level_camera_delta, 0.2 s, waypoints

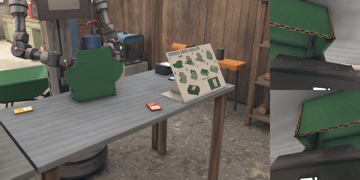R -366 552 1430, 21 91 -36, 87 0 49, 9. L -164 543 1538, 22 90 -38, 87 0 48, 9. Base. Camera 574, -1 34 94, 100 2 0

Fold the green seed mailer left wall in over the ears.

R500503500498500499498 L501504499500500501496 B500500500
